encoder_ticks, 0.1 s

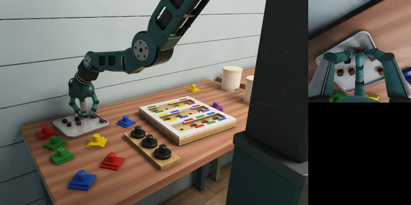R joints -23 32 50 16 -39 147, 589 220 20, 14 -4 -99, -70 -71 -7, 19, tips 0 -21 153, 19 11 153, 9 -5 135. Torso joints 772. Base. Camera -286 366 411, 82 -43 -37, -46 -89 0
1791,2407,2621,2235,1599,3715,19,0,-21,153,19,11,153,9,-5,135,772,0,0,2048

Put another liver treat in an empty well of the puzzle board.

1791,2407,2622,2235,1598,3715,11,0,-16,153,14,8,153,9,-5,135,772,0,0,2048
